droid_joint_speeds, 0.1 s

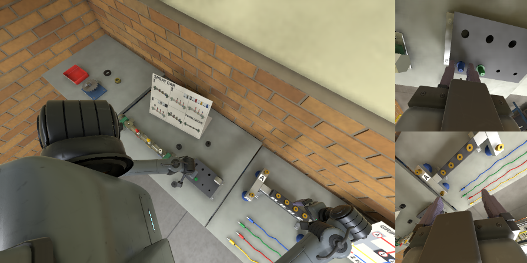R joints 24 -4 -9 76 -3 -101 12, 562 -151 311, 0 0 -100, 0 -100 0, 94. L joints -28 8 -9 90 -5 -61 44, 202 227 58, 0 0 -100, 48 -88 0, 32. Torso joints 786. Base. Camera 183 55 1046, 15 37 -91, 92 -38 0

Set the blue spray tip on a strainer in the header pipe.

[0.00, 0.00, 0.00, 0.00, 0.00, 0.00, 0.00, 0.00, 0.00, 0.00, 0.00, 0.00, 0.00, 0.00, 0.00, 0.91, 0.000, 0.000, 0.000, 0.00]
